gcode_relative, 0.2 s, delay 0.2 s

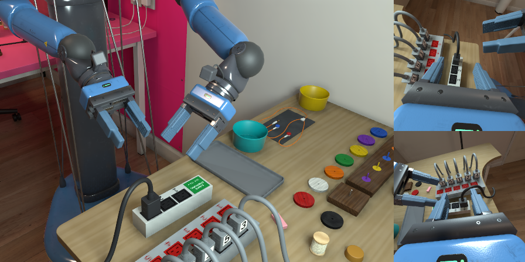R 501 -165 212, 88 6 -47, 7 -100 0, 52. L 551 -82 187, 6 -78 -63, -100 -7 0, 70. Camera 1059 -467 639, -64 54 -55, 61 79 5

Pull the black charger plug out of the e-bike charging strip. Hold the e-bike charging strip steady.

T1 G91 G1 X0.2 Y0.0 Z-24.8
T2 G91 G1 X-0.3 Y-0.1 Z-25.2
